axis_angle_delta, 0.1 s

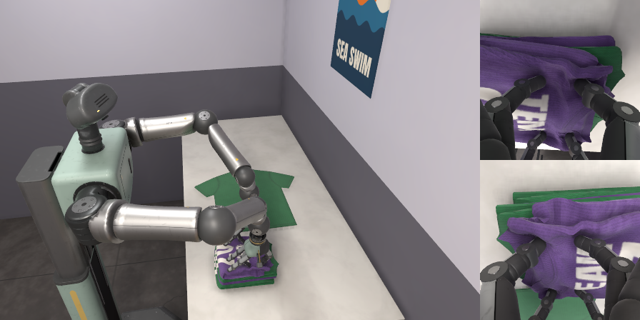R 555 -115 892, -1 14 -99, -100 2 1, 33, tips 0 -26 145, 23 103 129, 0 24 147, -23 100 131. L 556 10 893, -1 -6 -100, 100 -2 -1, 33, tips 0 26 144, 23 -103 129, 0 -24 146, -23 -101 130. Base. Camera 361 -995 1939, 13 83 -54, 99 -17 -1

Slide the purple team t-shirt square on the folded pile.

right position: 0.0 0.0 -0.3; rotation: -0.02 -1.00 0.01 1.8; gripper: 3.4; thumb: 0.0 -0.1 0.0; index: 0.0 0.0 0.1; middle: 0.0 0.0 0.0; ring: 0.0 0.3 -0.3
left position: -0.1 0.0 -0.3; rotation: -0.03 -0.98 -0.18 1.9; gripper: 3.3; thumb: 0.0 0.0 0.1; index: 0.0 0.0 0.0; middle: 0.0 0.0 0.0; ring: 0.0 -0.2 -0.1
base: 0.0 0.0 0.0
